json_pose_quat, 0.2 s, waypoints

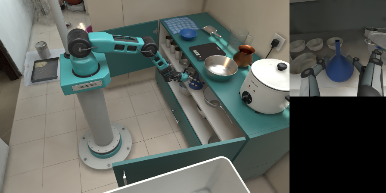R 761 1 96, 95 0 -30, 0 -100 0, 42, tips 0 -29 122, 19 82 112, 0 27 123, -19 82 112. Camera 92 -972 1093, 19 65 -73, 96 -29 -1
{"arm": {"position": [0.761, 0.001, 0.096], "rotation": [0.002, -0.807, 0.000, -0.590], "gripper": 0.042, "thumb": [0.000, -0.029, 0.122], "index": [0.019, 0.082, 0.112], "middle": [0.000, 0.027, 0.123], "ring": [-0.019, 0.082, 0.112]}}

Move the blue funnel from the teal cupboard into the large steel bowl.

{"arm": {"position": [0.778, 0.001, 0.091], "gripper": 0.033, "thumb": [0.000, -0.025, 0.122], "index": [0.019, 0.086, 0.108], "middle": [0.000, 0.022, 0.123], "ring": [-0.019, 0.086, 0.108]}}
